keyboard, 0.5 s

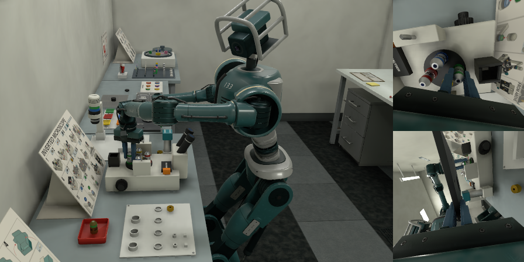R -175 665 1763, 6 1 -100, -1 100 1, 10. L -256 732 1445, 1 100 1, -96 1 28, 23. Base. Camera 847, 1 39 92, 100 -3 0

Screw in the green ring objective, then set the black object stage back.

R> x10 L> r1 s1 e28 x10
